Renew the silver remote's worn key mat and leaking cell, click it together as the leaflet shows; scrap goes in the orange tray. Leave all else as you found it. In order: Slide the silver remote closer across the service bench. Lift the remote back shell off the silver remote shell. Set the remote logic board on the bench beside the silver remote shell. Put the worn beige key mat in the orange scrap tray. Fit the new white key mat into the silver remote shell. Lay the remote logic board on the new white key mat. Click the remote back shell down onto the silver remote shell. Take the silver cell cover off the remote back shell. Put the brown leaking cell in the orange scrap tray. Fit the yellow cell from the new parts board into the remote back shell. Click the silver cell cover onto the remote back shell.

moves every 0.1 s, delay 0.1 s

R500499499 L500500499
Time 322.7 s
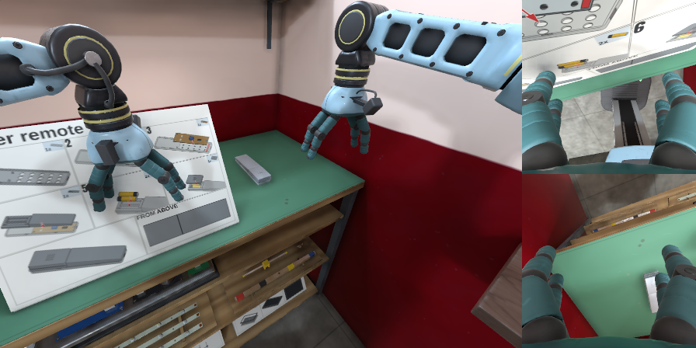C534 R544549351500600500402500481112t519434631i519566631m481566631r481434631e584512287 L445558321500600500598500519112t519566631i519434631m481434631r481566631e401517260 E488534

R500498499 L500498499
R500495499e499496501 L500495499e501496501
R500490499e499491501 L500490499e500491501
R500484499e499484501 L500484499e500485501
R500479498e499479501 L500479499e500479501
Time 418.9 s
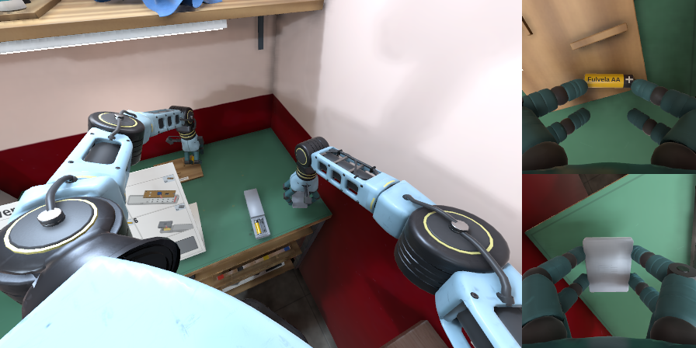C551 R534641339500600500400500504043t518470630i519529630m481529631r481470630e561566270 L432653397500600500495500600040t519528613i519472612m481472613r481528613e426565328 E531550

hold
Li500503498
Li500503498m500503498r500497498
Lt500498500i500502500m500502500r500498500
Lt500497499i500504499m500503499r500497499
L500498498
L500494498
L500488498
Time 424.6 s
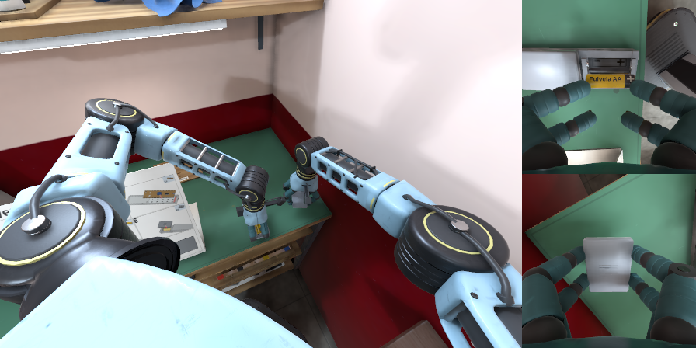C551 R534641339500600500400500504043t518470630i519529630m481529631r481470630e560566270 L496646317500600500525500403035t519527611i519476609m481479608r481521608e427560329 E531550

Ri498457476m498457478r498545475 L500499498
Ri498457476m498457478r498545475
Ri498457476m498457478r498545475 L503504500
Ri498457476m498457478r498545475 L507510502499500499500
Ri498457476m498457478r498545475 L507513502
Ri498457476m498457478r498545475 L505512501
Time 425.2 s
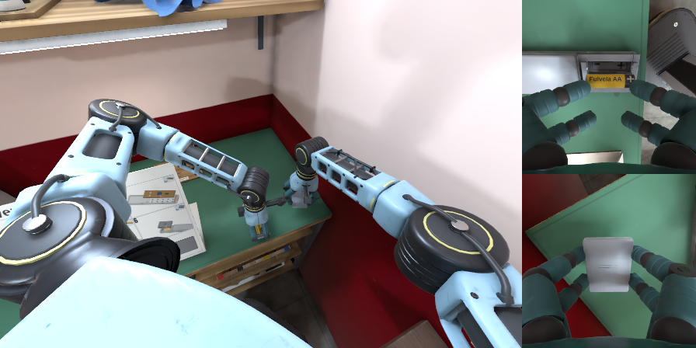C551 R534641339500600500400500504043t518470630i519529630m481529631r481470630e561566270 L497648318500600500525500403035t519527611i519476609m481479608r481521608e428560329 E531550

Ri498457476m498457478r498545475 L502509500
Ri498457476m498457478r498545475 L501507499
Ri498457476m498457478r498545475 L501506499
Ri498457476m498457478r498545475 L501506499
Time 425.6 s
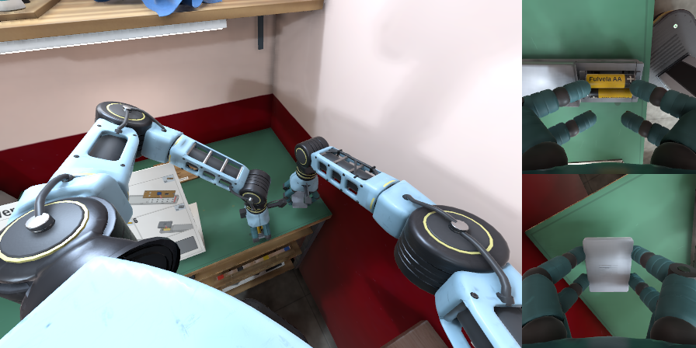C551 R534641339500600500400500504043t518470630i519529630m481529631r481470630e560566270 L498651318501600499525499403035t519527611i519476609m481479608r481521608e430562330 E531550

Ri498457476m498457478r498545475
Ri498457476m498457478r498545475 L500502499
Ri498457476m498457478r498545475
Rt501528492i498457476m498457478r498545475
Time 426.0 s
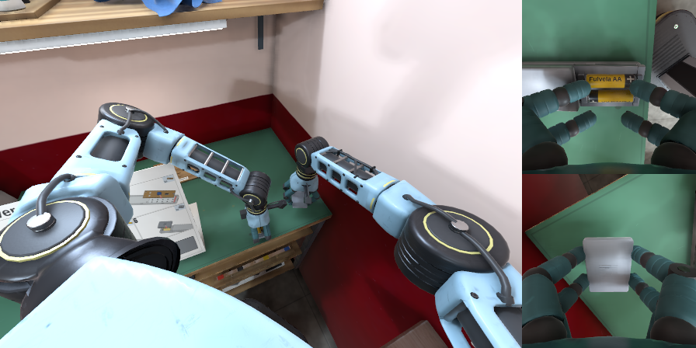C551 R534641339500600500400500504043t518470630i519529630m481529631r481470630e560566270 L498653318501600499524499403035t519527611i519475609m481479608r481521608e431563330 E531550

Ri498457476m498457478r498545475
Ri498457476m498457478r498545475
Ri498457476m498457478r498545475 Lt500498499i500502499
Ri498457476m498457478r498545475 Lt500499500i500501500
Ri498457476m498457478r498545475 L500496499t500501501i500499501m500498500r500502500
Ri498457476m498457478r498545475 L500487499t500503503i500498502m500496501r500503501
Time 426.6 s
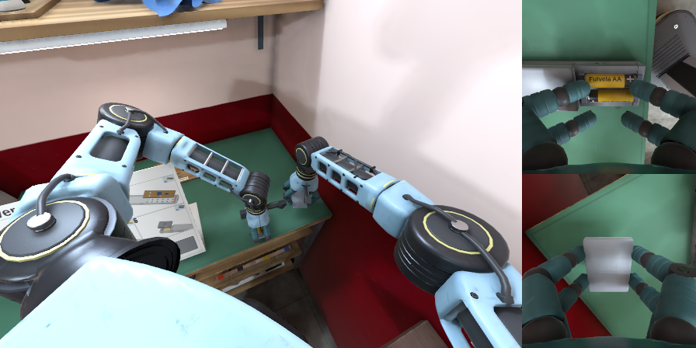C551 R534641339500600500400500504043t519470631i519529630m481529631r481470630e560566270 L498653318501600499525499403035t519527611i519475609m481479608r481521608e430563330 E531550

Ri498457476m498457478r498545475 L498479498t500504504r500504501
Ri499457476m498457478r499545475 L494476497t500501500i500498502m500495503r500505503
Ri499457476m498457478r499545475 L492479496t500499498i500498501m500496503r500504503
Ri499457476m498457478r499545475 L493486496t500498498r500503503
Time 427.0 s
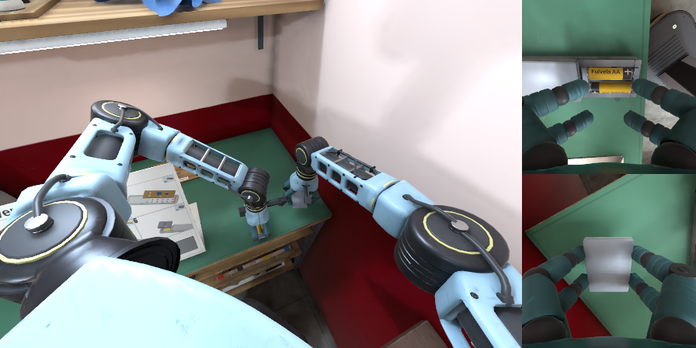C551 R534641339500600500400500504043t519470631i519529630m481529631r481470630e560566270 L497648318501600499525499403040t519530614i519474611m481475609r481524609e428561329 E531550

Ri499457476m498457478r499545475
Ri499457476m499457478r499545475
Ri499457476m499457478r499545475
Ri499457476m499457478r499545475
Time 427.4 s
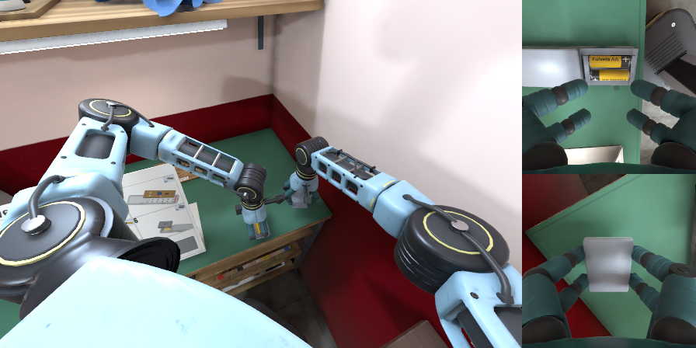C551 R534641339500600500400500504043t519470631i519529630m481529631r481470630e561566270 L495644317501600499525499403039t519528612i519473612m481473612r481527612e426559328 E531550

Ri499457476m499457478r499545475
Ri499457476m499457478r499545475 B497502508
Ri499457476m499457478r499545475 B491505525
Ri499457476m499457478r499545475 B484509540
Ri499457476m499457478r499545475 B481510546
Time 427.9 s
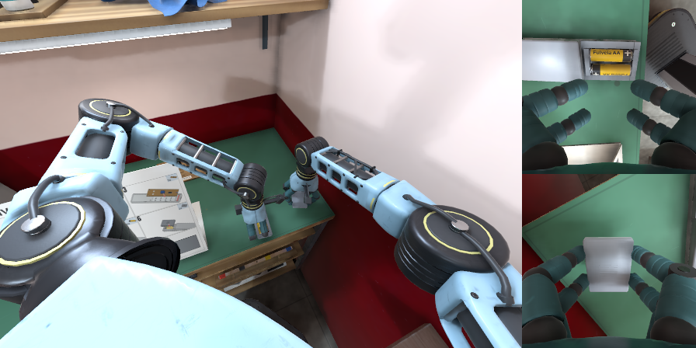C551 R533642339500600500400500504043t519470631i519529630m481529631r481470630e559565269 L494644317500600499525499403039t519528612i519473612m481473612r481528612e424559328 E531550

Ri499457476m499457478r499545475 B484509541
B490506526
hold
hold
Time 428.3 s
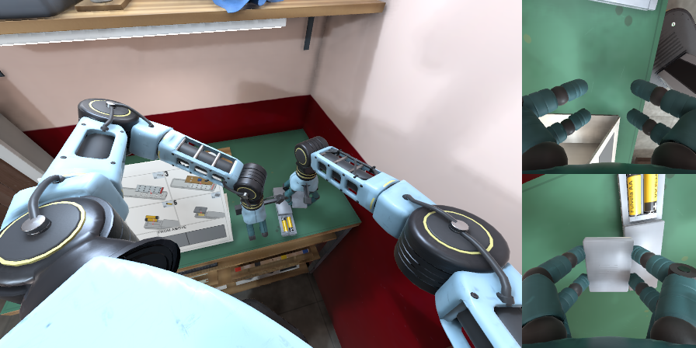C551 R535641339501600500400501504043t519470631i519529630m481529631r481470630e563566270 L496644318501600499525499403039t519528612i519473612m481473612r481528612e428559329 E531550

hold
hold
hold
hold
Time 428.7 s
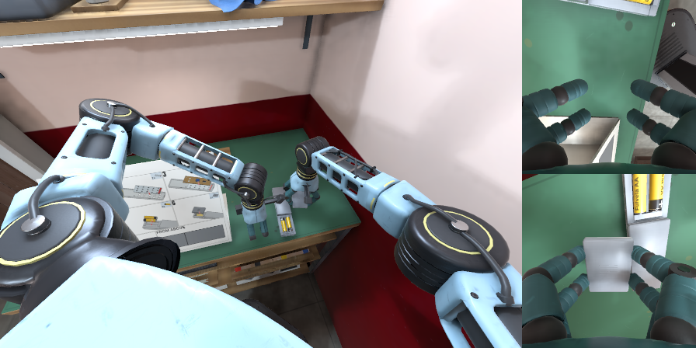C551 R533642339500600500400500504043t519470631i519529630m481529631r481470630e560566269 L495645317500600499525499403039t519528612i519473612m481473612r481528612e425559328 E531550

hold
hold
hold
hold
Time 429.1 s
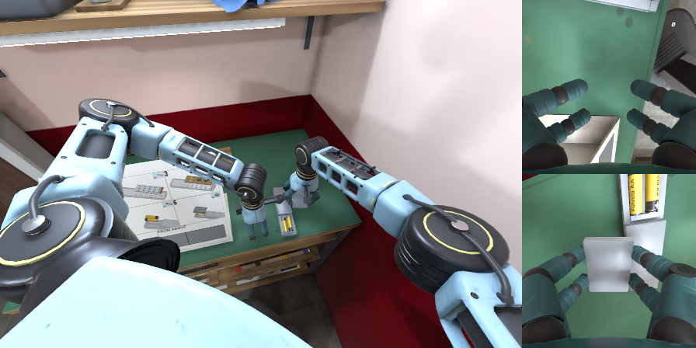C551 R534641339500600500400500504043t519470631i519529630m481529631r481470630e561566270 L495644317501600499525499403039t519528612i519473612m481473612r481528612e426559328 E531550

hold
L496494506500501500500
L493488514500502500500
L489479528
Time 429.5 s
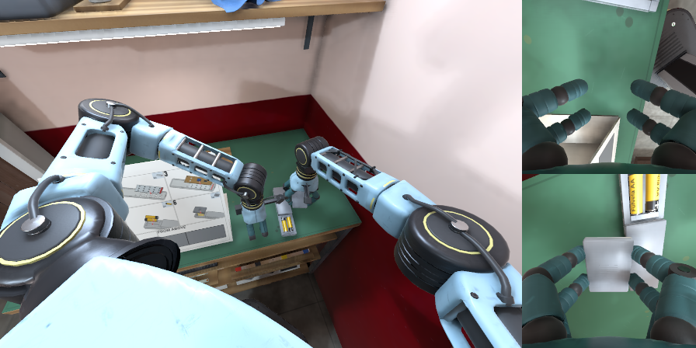C551 R534641339500600500400500504043t519470631i519529630m481529631r481470630e561566270 L495644318501600499524499403039t519528612i519473612m481473612r481528612e425559328 E531550

R500499497 L487473539501502500500
R494500488500498500500 L488468549501500501500
R488501477500495500500 L492465555501499501500
R480502464500491500500 L497465557500498501500
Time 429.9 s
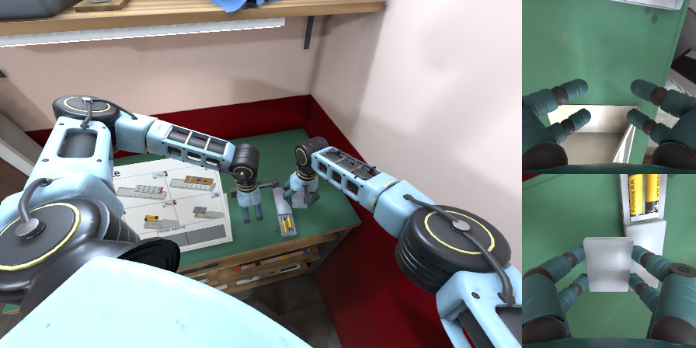C551 R534641338500600500400500504043t519470631i519529630m481529631r481470630e562565270 L491637329501600499522499403039t519528612i519473612m481473612r481528612e419555326 E531550

R476503455500489500500 L500468554500498501500
R476502455500489500500e522494496 L500474545
R479502461499491500500e514494497 L500481534
R486501473 L500488520501500500500
